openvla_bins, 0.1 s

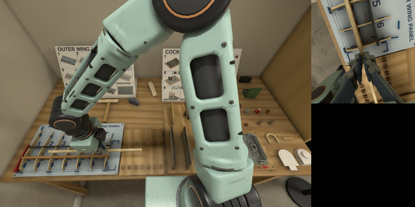R -213 186 580, 1 58 81, -2 -81 58, 7. Base. Head -1 52. Camera 1535, 0 -62 -78

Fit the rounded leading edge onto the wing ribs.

114 139 127 128 128 128 0 128 128 128 128 128
